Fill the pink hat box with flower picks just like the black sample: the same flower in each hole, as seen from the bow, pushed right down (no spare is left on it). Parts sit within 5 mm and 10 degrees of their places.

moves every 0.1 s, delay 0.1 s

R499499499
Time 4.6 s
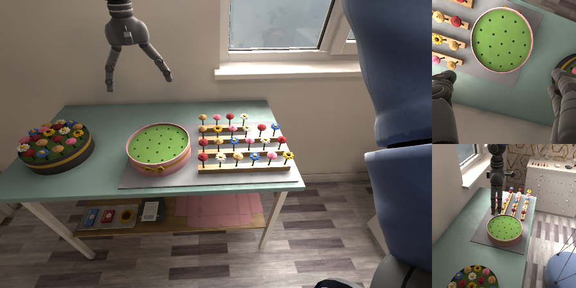C543 R439575403500600500404500470152t500408677i515590678m485590678e540471359

B500502499
B501509495
B503517489
B505526483
R498499498 B506534479
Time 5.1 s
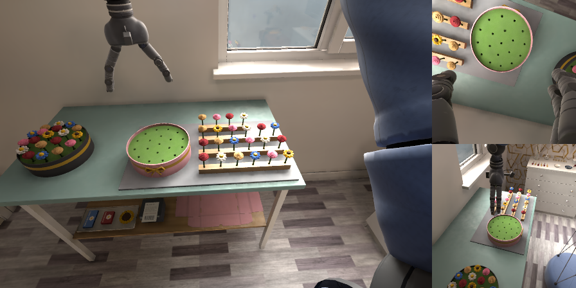C543 R438575403500600500404500471152t500408677i515590678m485590678e539471359

B507543474
B509549470
B510555466
B511560463
B512565460
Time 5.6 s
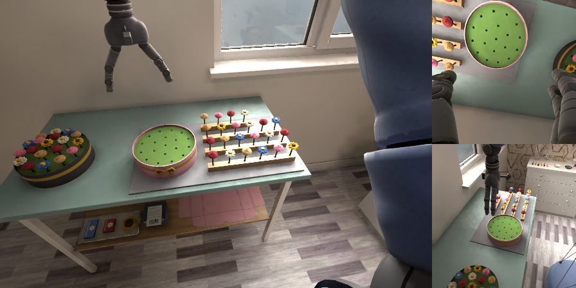C543 R439575403500600500404500471152t500408677i515590678m485590678e540471360

B513568458
B513569457
B514571456
B513570457
B513570457
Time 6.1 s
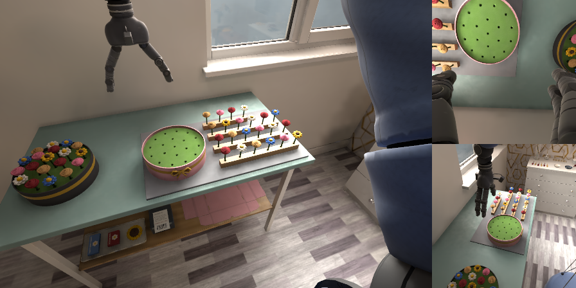C543 R439575404500600500404500470152t500408677i515590678m485590678e541471361

B513566459
B512562462
R500499499 B510558465
B509551468
B508544472
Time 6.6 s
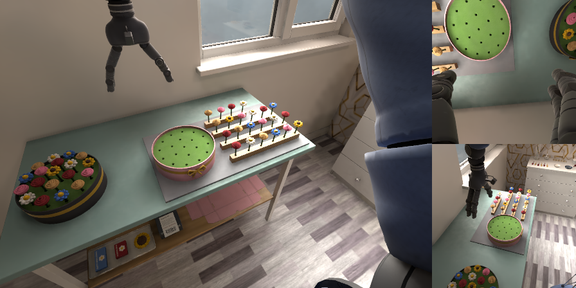C543 R440575404500600499404500471152t500408677i515590678m485590678e542471360

B507538477
B505530482
B504522487
B502513492
hold
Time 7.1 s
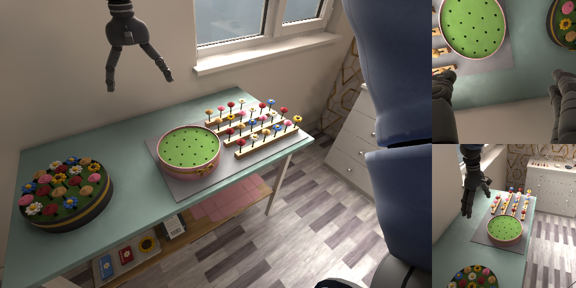C543 R440575403500600500404500471152t500408677i515590678m485590678e541471359

hold
hold
hold
hold
hold
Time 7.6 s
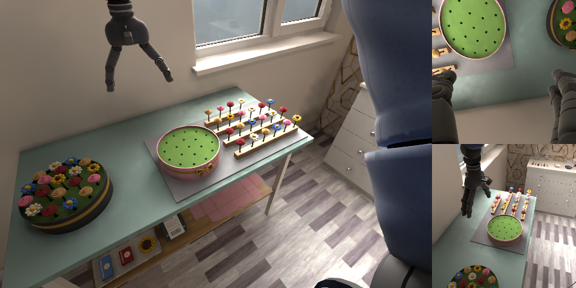C543 R439575403500600499404500471152t500408677i515590678m485590678e540471359

hold
hold
R492499493501493501500t500506500i500494500m500494500
R485500488501485501500t500512500i500488500m500488500
R481501485502481501500i500489500m500489500
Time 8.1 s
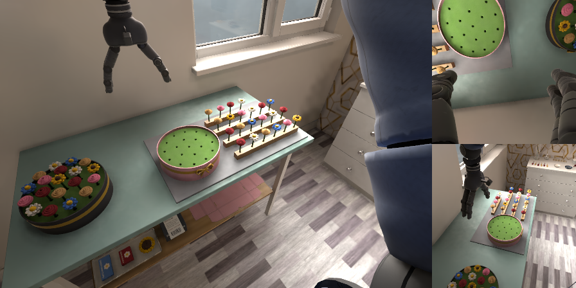C543 R437575402499600500407499464152t500411677i515587679m485587679e539470359

R480500485502481501500t500510499i500490499m500490499
R481500486502481502500t500507499i500490499m500490499
R481500486502481502500t500506500i500489500m500489500e491497496
R481501485502481502500t500506500i500488500m500488500e489496494
R481500485502481501500t500507500i500488500m500488500
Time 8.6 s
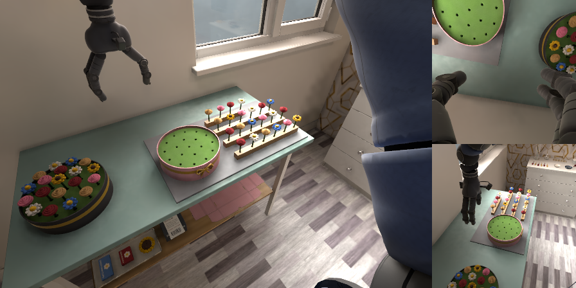C543 R427576395497600503426499433121t500426677i515569678m485569678e534468356

R481500486502482501500t500508500i500488500m500488500
R481500486503482501500t500508500i500488500m500488500
R481501486503481501500t500508500i500488500m500488500
R482500485502481501500t500509500i500488500m500488500
R481500485502481501500t500509500i500488500m500488500
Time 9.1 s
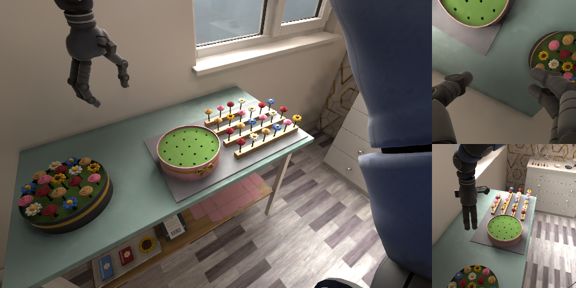C543 R417577388494600505453502412091t500437677i515551678m485551678e528465352

R481501485503481501500t500510500i500488500m500488500e488496494
R481501485503482501500t500509500i500495500m500495500e488496493
R481500485503482501500t500511500i500495500m500495500e488497494
R481501486503481501500t500512500i500497500m500497500e487498494
R482501487504481501500t500512500
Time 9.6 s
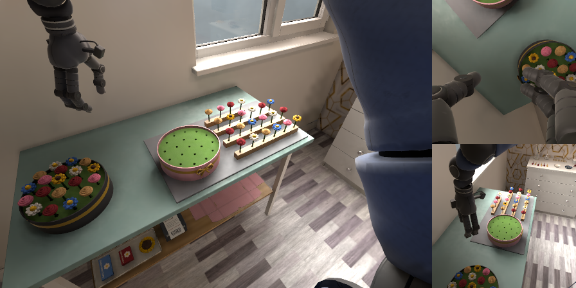C543 R407578381491599508486506401065t500452677i515539678m485539678e521463348

R481501486504481500500t500504499i500495499m500495499
R481500484504481500500t500502500i500499500m500499500
R481500485504482500500t500504499i500497499m500497499
R481501485504482500500t500511498i500493499m500493499
R481501486504481500500t500501500i500499500m500499500
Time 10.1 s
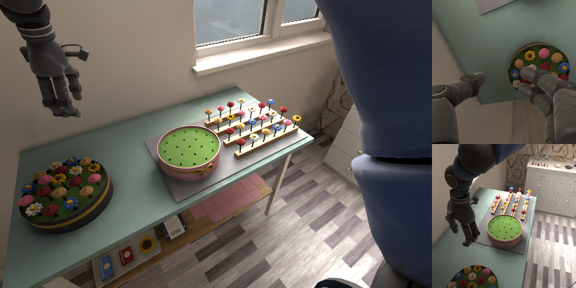C543 R398579374488599511521513403052t500461676i515535678m485535678e514460343

R481501486504481500500t500499501i500502501m500502501
R481500485504482500500e486497489
R481500485504482500500e485496488
R481501485504481500500
R482501486504481499500i500501500m500501500
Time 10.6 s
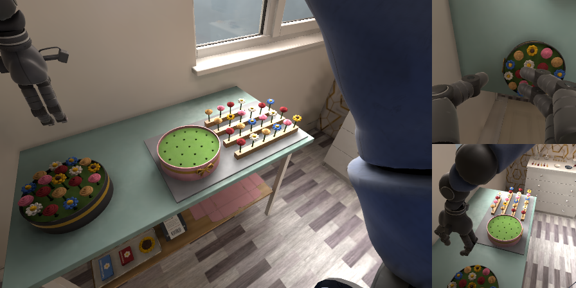C543 R388580367484598513553520417051t500462677i515536678m485536678e507458337

R482501486505482499500
R481500485505482500500
R481500485505482500500
R482501486505482499500
R482501486505482499500e483498485
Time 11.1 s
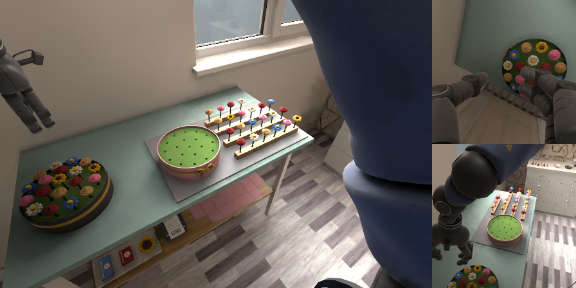C543 R378581360481597516578524442052t500462677i515536678m485536678e499456330

R482501486505482499500
R482500486505481499500
R482501485505482499500e486505495
R482501486506482499500e487508500
R482501486506482499500e486507498
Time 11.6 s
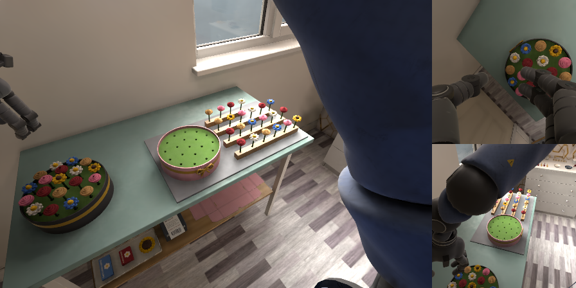C543 R368582354478596518593526474052t500462677i515536678m485536678e491455323

R482501486506482498500e487509501
R482500485506482498500e489514508
R482501485506482498500e489517512
R482500486506482498500e489517511
R483500487506483498500e488516509
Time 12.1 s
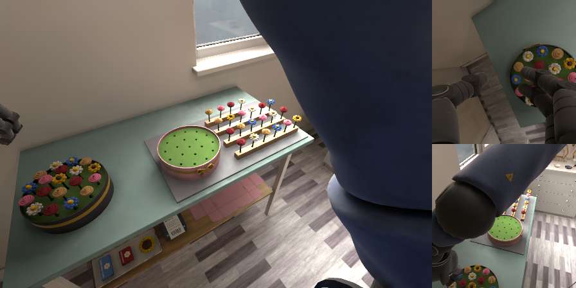C543 R358583346476595520597523509052t500462677i515536678m485536678e485461324

R485500488506486499500e489514506
R491500492504491499500e493509503
Re497504502
hold
R501499499
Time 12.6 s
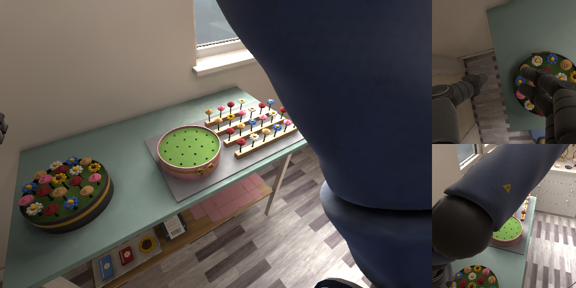C543 R353583343474594522594520528052t500462677i515536678m485536678e481466326

hold
hold
R500498498
hold
R501498498
hold
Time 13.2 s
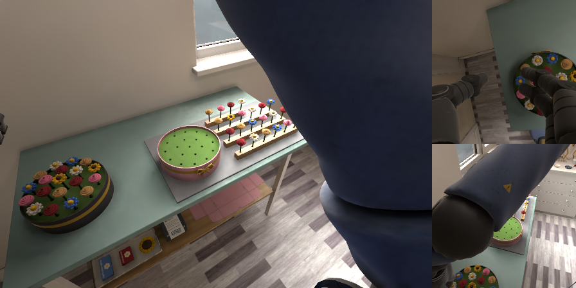C543 R353583343474594522594520528052t500462677i515536678m485536678e480465326

hold
hold
R511500506499501500500
R522502514498503500500
R534503523497504500500
R542504528497505499500
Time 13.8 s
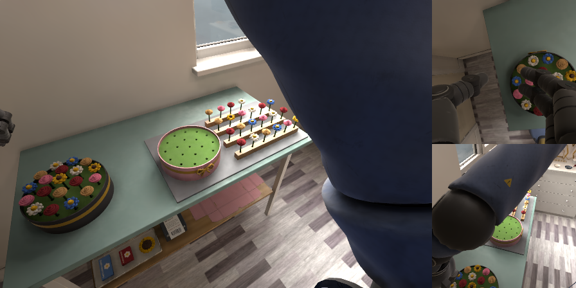C543 R357584346474594521595520525052t500462677i515536678m485536678e485465330

R547504531497506499500e536498524
R547504531497506499500e536499522
R546504531497506498500e536501522
R546505531496506498500e535503522
R546506532496506498500
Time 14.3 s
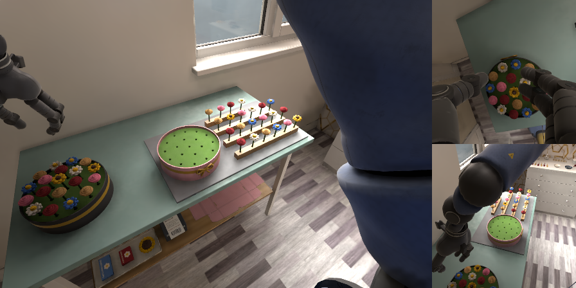C543 R381586361477596518597520515052t500462677i515536678m485536678e503464342

R545506531497506498500
R546506531497506498500
R545505531497506498500
R545505531497506497500e531503512
R546505531498506497500e530503510
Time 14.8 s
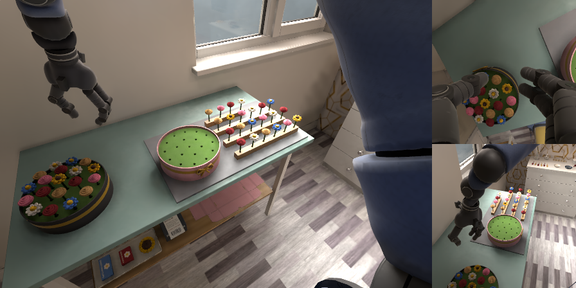C543 R405590379481597514598519503052t500462677i515536678m485536678e524466352

R545505530498506498500e531504511
R545505530497506498500e531506511
R545505531497506498500
R545505531498506497500
R546505531498506497500
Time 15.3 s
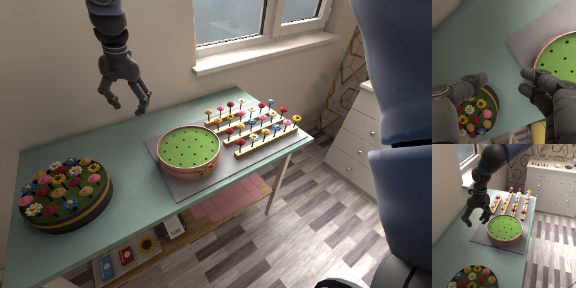C543 R430594396486598511598515491052t500462677i515536678m485536678e542468357

R544505530498506498500e530514513
R546505531498506498500e533520516
R545506531498506497500e532526518
R545505531498506497500e530526516
R545505531498506497500e527521512
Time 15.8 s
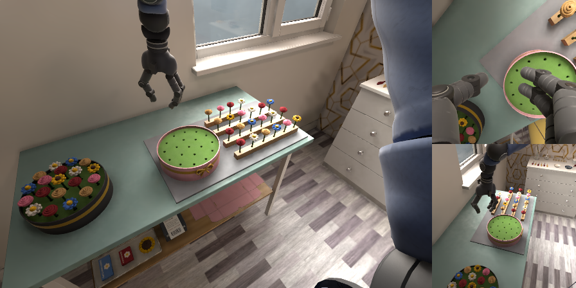C543 R455597413490599508597511479052t500462677i515536678m485536678e560476364

R545504531498506497500e527523512
R546505530498506497500e524522511
R546506531498506497500e518516507
R545506531498506497500e513510504
R544506530498506497500e511509503
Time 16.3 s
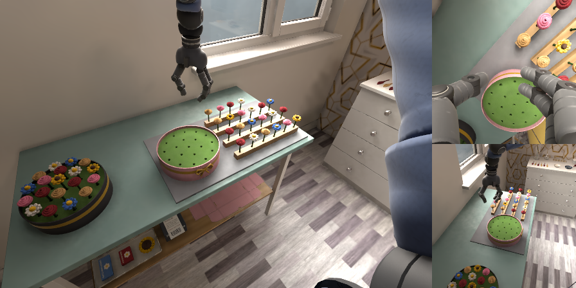C543 R482601431495600503594506467052t500462677i515536678m485536678e576487369

R543507529499506497500e509510504
R539510526499505497500e506511505
R533514522499505498500
R522517515499504498500e504521510
R513518508500503498500e504525512
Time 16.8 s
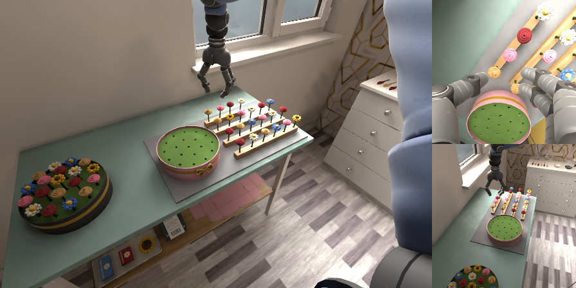C543 R501606445498600500591502459052t500462677i515536678m485536678e580491370

R505511503e502519509
R501503499
hold
hold
hold
